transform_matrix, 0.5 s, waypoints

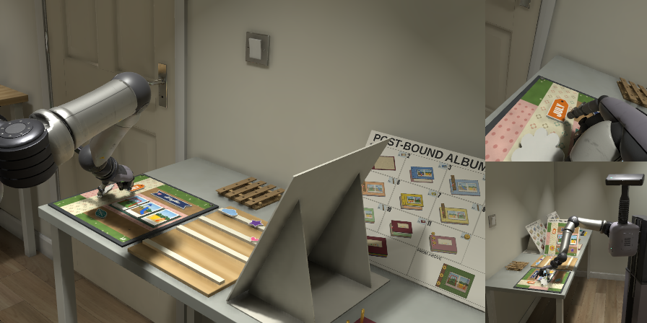R 591 5 834, 29 40 -87, 86 -50 6, 56, tips 15 -7 103, 12 86 104, 6 36 62, -8 34 55. Base. Camera -723 -888 1509, 87 35 -35, 38 -92 3
matrix: 0.414 0.862 0.292 0.591 0.765 -0.503 0.402 0.005 0.494 0.057 -0.868 0.834; gripper: 0.056; thumb: 0.015 -0.007 0.103; index: 0.012 0.086 0.104; middle: 0.006 0.036 0.062; ring: -0.008 0.034 0.055
base: 0.000 0.000 0.000

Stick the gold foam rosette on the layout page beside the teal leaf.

matrix: 0.408 0.796 0.448 0.602 0.621 -0.601 0.503 -0.004 0.670 0.073 -0.739 0.835; gripper: 0.058; thumb: 0.015 -0.008 0.103; index: 0.012 0.089 0.104
